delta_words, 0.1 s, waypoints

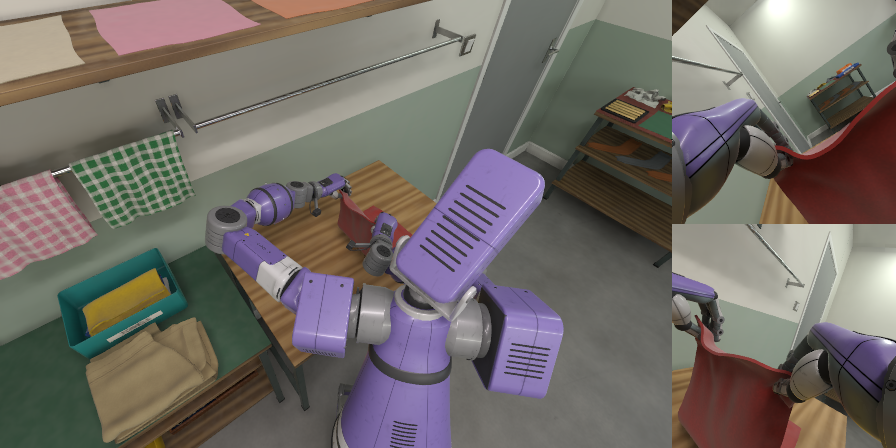R 154 825 719, -4 77 64, 44 -56 70, 0, tips 16 41 124, 22 52 126, 6 51 127, -13 47 122. L 52 825 860, 45 83 34, -65 56 -51, 0, tips 16 -45 122, 20 -57 126, 3 -52 124, -12 -50 122. Base. Camera 1052, 2 75 66, 100 -2 0

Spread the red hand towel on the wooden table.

R up 1t504538478i497474487m499485492r500501500 L right 0t504470482i499523490m502507496r500499500 B479518500
